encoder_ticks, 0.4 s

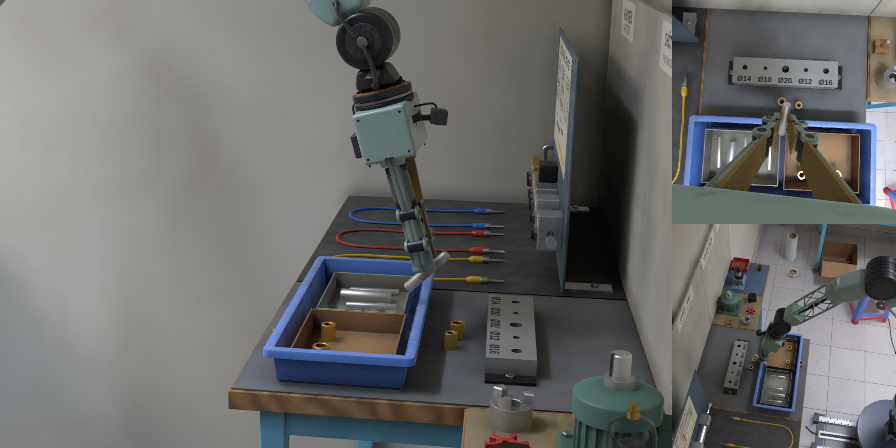R joints 3 41 100 2 24 2, 911 -38 135, 27 0 -96, -11 -99 -3, 15. Torso joints 162. Camera 974 -1686 609, -11 96 -25, 99 12 1
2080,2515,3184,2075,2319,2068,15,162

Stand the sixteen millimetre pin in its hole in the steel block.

2104,2521,3268,2091,2027,2030,0,162
